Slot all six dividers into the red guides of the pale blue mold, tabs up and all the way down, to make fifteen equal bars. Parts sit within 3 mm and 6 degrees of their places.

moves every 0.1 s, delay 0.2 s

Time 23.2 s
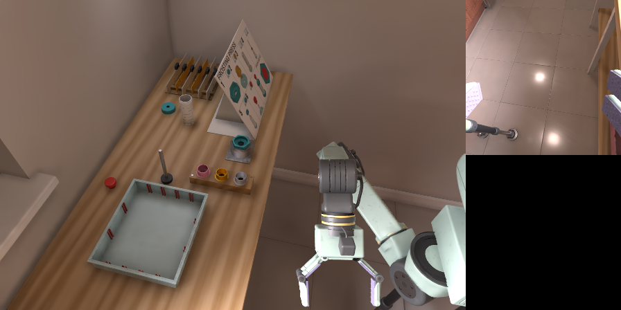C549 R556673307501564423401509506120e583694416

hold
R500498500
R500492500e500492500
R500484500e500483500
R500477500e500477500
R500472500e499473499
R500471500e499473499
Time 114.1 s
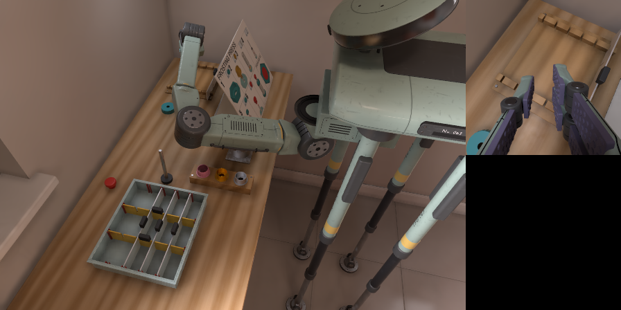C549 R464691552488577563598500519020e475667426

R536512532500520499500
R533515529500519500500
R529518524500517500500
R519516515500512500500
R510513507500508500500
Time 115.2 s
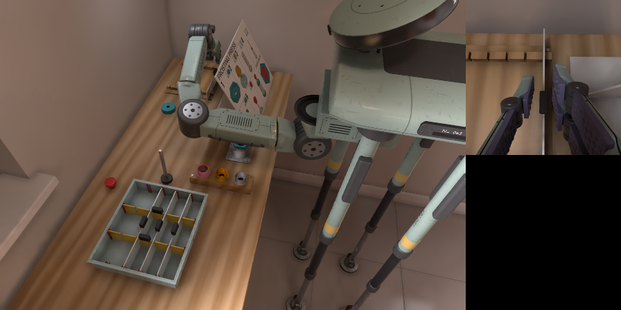C549 R484702569515577562597500477020e474677444

R500528500
R500528500
R500526499
R500522499
R500515500
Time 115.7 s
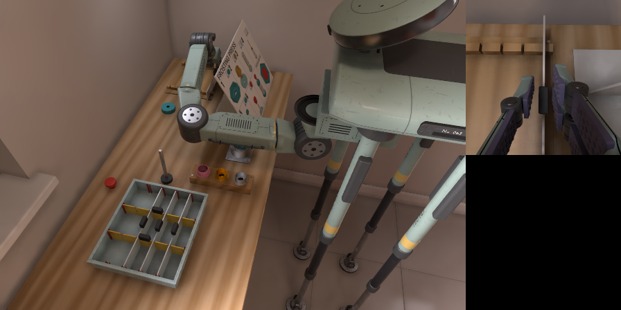C549 R484713569515577562597500477020e473684442

R500509500
R500504500
hold
hold
R500500500500500500480
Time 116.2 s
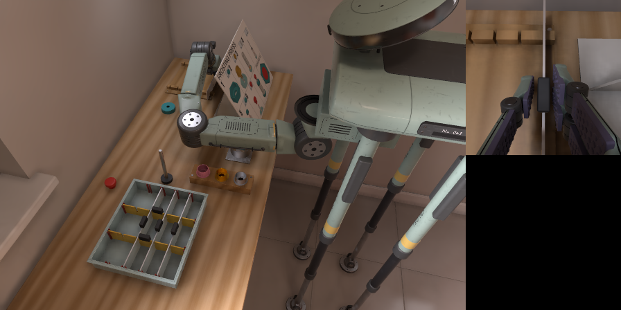C549 R484719569515577562597500477020e473686442

hold
hold
hold
hold
hold
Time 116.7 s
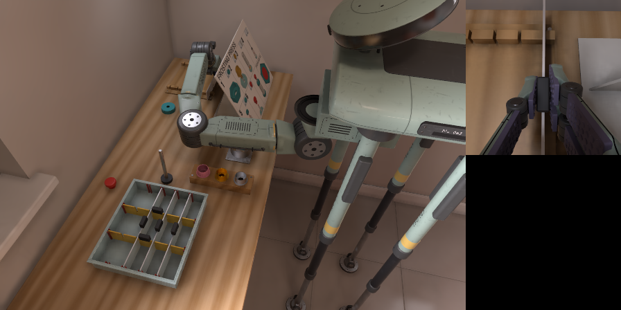C549 R484719569515577562597500477011e473686442

hold
hold
R500498500
R500495500
R500487500
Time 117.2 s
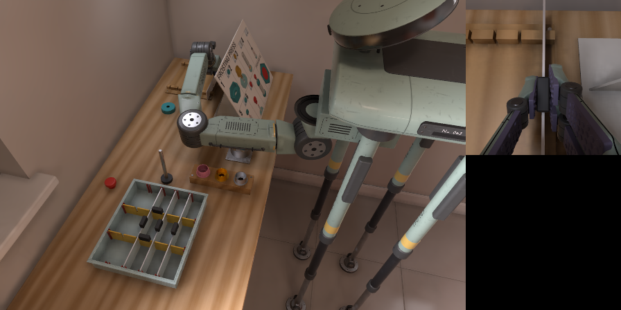C549 R484719569515577562597500477011e473686442

R500479500
R500471500
R500465500e501485506
R501466500
R500471500
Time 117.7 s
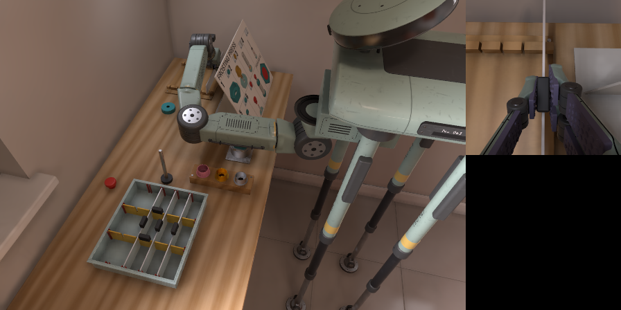C549 R484707569515577562597500477011e473680443

R500481500
hold
hold
R500500500
hold
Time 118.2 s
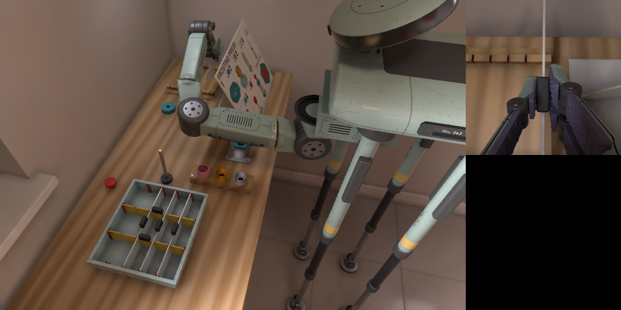C549 R484699569515577562597500477011e474676444

R500496499500499500500
R499491499500497500500
R495481494500492500500
R490471487500487500500
R484464478500483501500
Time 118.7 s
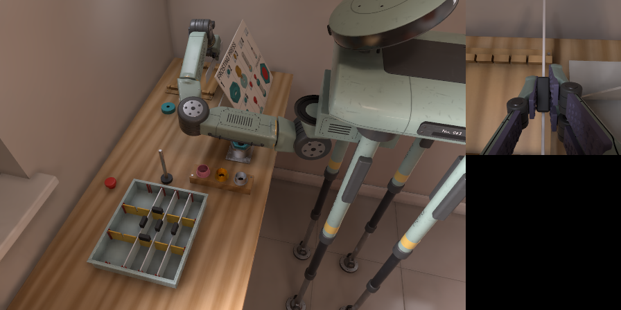C549 R483695568512577562598500482011e474674443

R479465471500481500500
R476470467500480500500
R473472463500480500500
R473474460500480500500
R475478460500480500500
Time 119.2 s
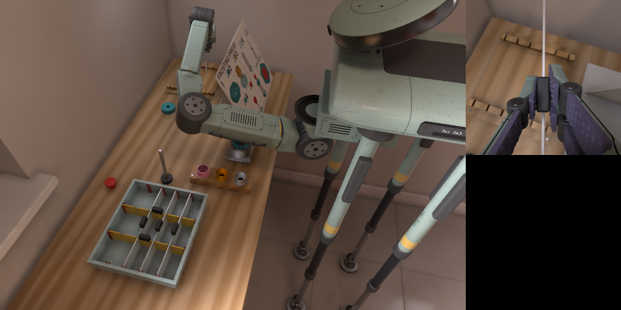C549 R472679553490577563599500516011e476660429

R474480458499479500500
R475482458499480500500
R475482457500480500500e512486471
R475484455500479500500e508496474
R477485455500480500500e505503478
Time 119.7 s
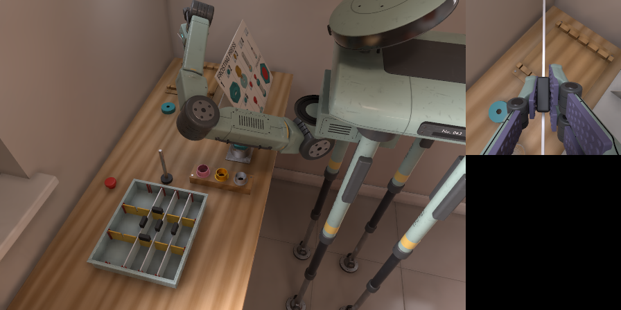C549 R459668531468577555586500550011e482650412

R477487454499480500500e508498478
R478488453499480500500
R478489451499479500500e510497478
R480490451500479500500e506504482
R480491451500479499500e508501482
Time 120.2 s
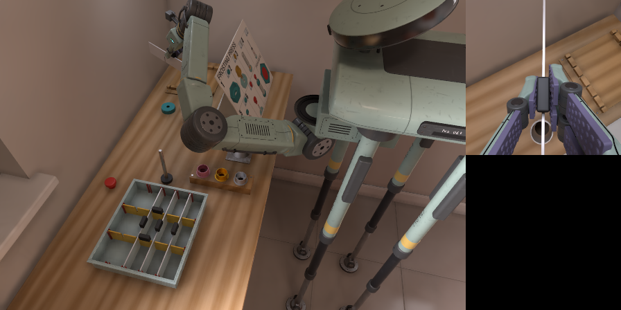C549 R447661507450577540563500578011e487649400

R481492451500480500500e513494480
R482492449499479500500e515492479
R484494450499479500500
R485495450500480500500
R486496448500480500500
